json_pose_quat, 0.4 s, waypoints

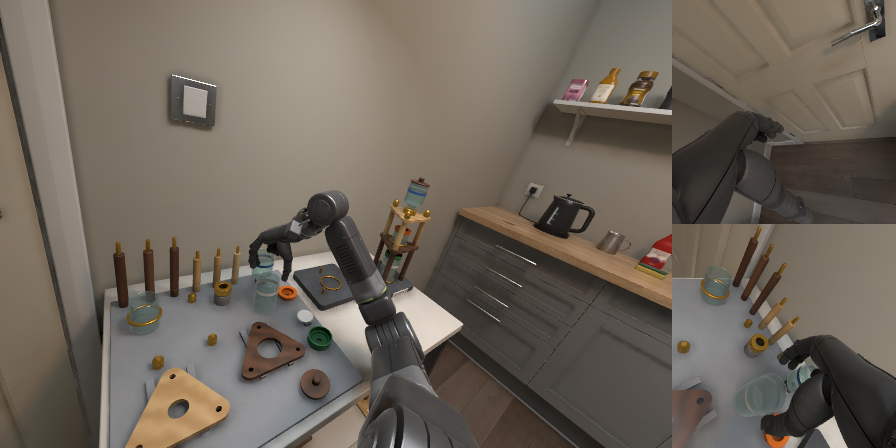R 436 -548 128, 0 0 -100, 100 0 0, 70, tips 15 4 125, 24 89 126, 7 90 125, -10 40 66, -22 39 60. L 568 79 383, 0 0 -100, -100 0 0, 96, tips 15 12 123, 21 -106 124, 4 -106 125, -13 -107 122, -28 -104 102. Base. Head -68 17. Camera 163 -89 495, 27 -89 -38, -90 -37 23
{"right": {"position": [0.436, -0.548, 0.128], "rotation": [0.001, -0.707, -0.707, 0.000], "gripper": 0.070, "thumb": [0.015, 0.004, 0.125], "index": [0.024, 0.089, 0.126], "middle": [0.007, 0.090, 0.125], "ring": [-0.010, 0.040, 0.066], "little": [-0.022, 0.039, 0.060]}, "left": {"position": [0.568, 0.079, 0.383], "rotation": [0.000, 0.707, -0.708, -0.001], "gripper": 0.096, "thumb": [0.015, 0.012, 0.123], "index": [0.021, -0.106, 0.124], "middle": [0.004, -0.106, 0.125], "ring": [-0.013, -0.107, 0.122], "little": [-0.028, -0.104, 0.102]}, "base": [0.000, 0.000, 0.000], "head": [-1.189, 0.297]}

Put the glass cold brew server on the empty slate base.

{"right": {"position": [0.437, -0.549, 0.090], "rotation": [-0.001, -0.710, -0.704, 0.001], "little": [-0.021, 0.039, 0.060]}, "head": [-1.186, 0.298]}
